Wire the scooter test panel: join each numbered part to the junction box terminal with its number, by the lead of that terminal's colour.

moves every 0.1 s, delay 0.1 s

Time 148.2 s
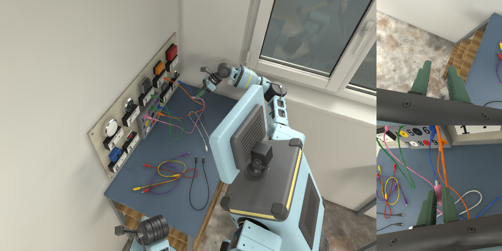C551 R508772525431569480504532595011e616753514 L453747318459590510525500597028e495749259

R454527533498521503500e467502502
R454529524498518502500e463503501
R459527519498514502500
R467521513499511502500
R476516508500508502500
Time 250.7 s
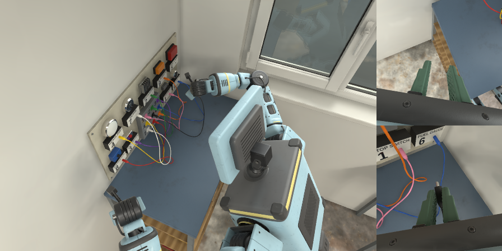C551 R506759532487571569562452561011e588729507 L444742345478591536586500552028e490734269

R484474556507483495500e500508503
R483475555508483495500e497505501
R482478551508484496500
R481483545507485497500
R480493531506488498500
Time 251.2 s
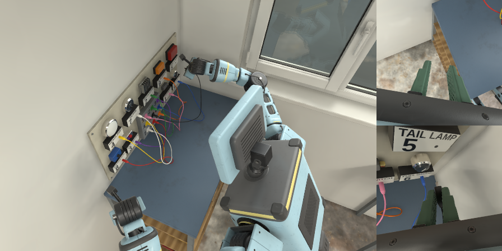C551 R497747560473565571538439570011e586731508 L444743345478591536586500552028e490734269

R481501518505491499500
R487503507503495499500
hold
hold
hold
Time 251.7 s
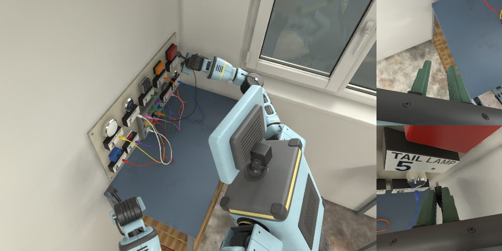C551 R492748565468562572531435570011e582732507 L444743345478591536586500552028e490734269

hold
hold
R500500500
hold
hold
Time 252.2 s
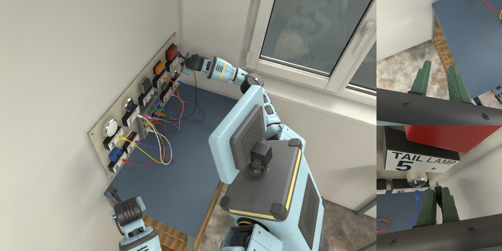C551 R492748565468562572531436570011e582732507 L444743345478591536586500552028e490734269

hold
hold
R499500500
R496502502
R492503503500501500500
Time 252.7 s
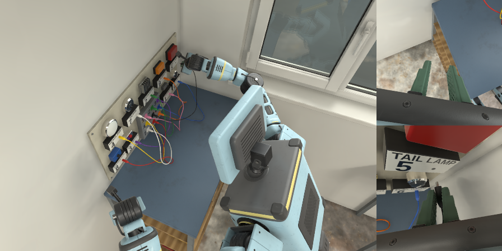C551 R491748565468562572531436570011e581732507 L444743345478591536586500552028e490734269

R490503504
R490501504500501500500
R492500504
R492500503
R493500503
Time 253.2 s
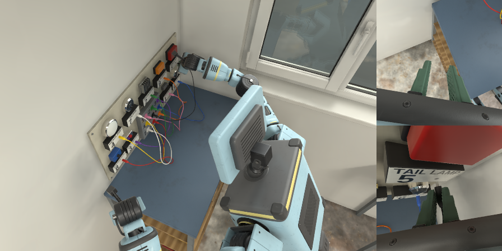C551 R487749568469562572532436570011e575733504 L444743345478591536586500552028e490734269

R493500503
R491499504
R488500505
R490501504
R493501503
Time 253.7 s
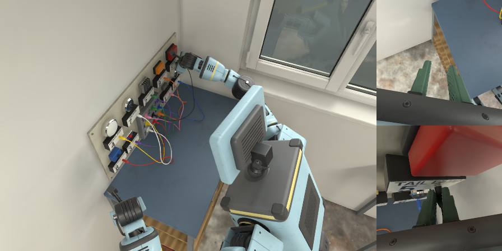C551 R484749569471563572532436570011e569733501 L444742345478591536586500552028e490734269

hold
hold
R498501501
R501501499
R502501498
hold
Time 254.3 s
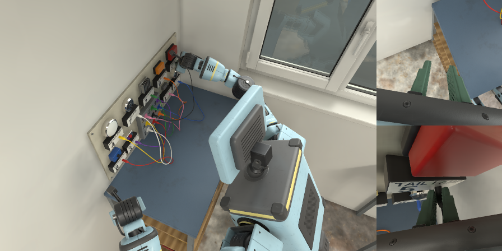C551 R484749569469562572533436569011e572733503 L443743345478591536586500552028e490734269

hold
R500499499500500500500
hold
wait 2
R500500500
hold
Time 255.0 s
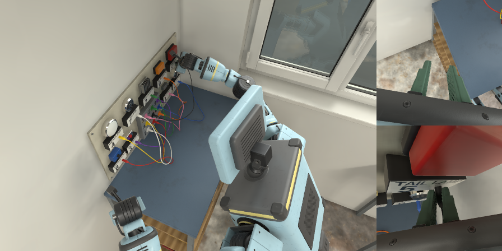C551 R484749569469562572533435569011e571733503 L444743345478591536586500552028e490734269

hold
hold
R500500500500500500513
hold
hold
hold
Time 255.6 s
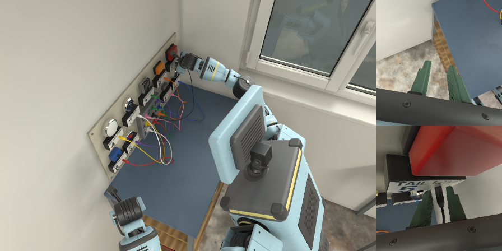C551 R484749569469562572533435569024e571733503 L444743345478591536586500552028e490734269

hold
R506494497
R514486493499500499536
R525475488499500500500
R534467484
R542467481
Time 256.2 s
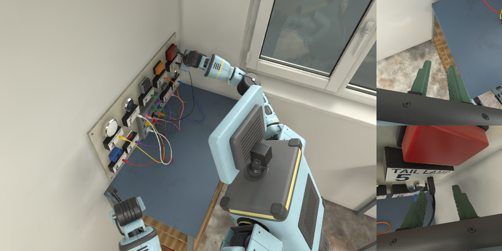C551 R494739564469562572533436569058e582730506 L444743345478591536586500552028e490734269

R547471479e540505512
R551478477e539516513
R554484477500500500500e540516511
R553490477
R549496479
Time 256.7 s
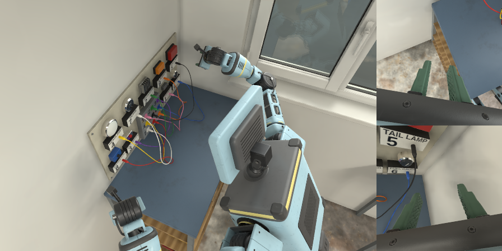C551 R521728552468561572533436569060e604735512 L444743345478591536586500552028e490734269

R540500482
R530501487
R518501493
R507501497
R501500499
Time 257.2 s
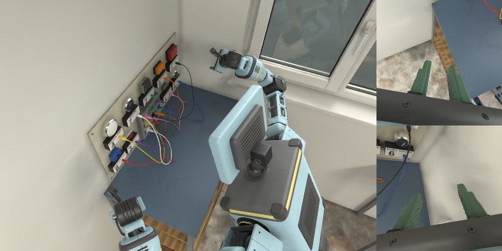C551 R535728546468562572533436569060e614739512 L444743345478591536586500552028e490734269

hold
hold
hold
hold
hold
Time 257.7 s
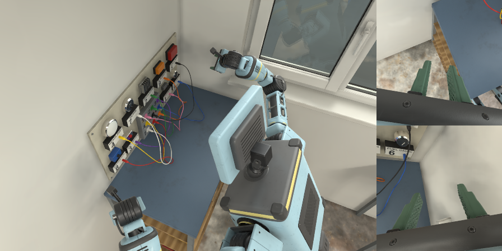C551 R535728546469562572533436569060e614739512 L444743345478591536586500552028e490734269

hold
hold
hold
hold
hold
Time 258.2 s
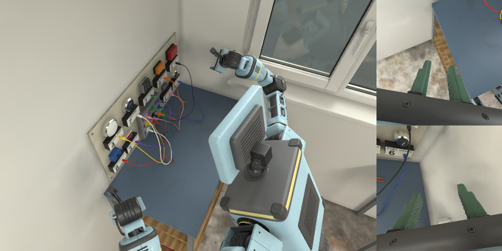C551 R535728546469562572533436569060e614739512 L444743345478591536586500552028e490734269

done
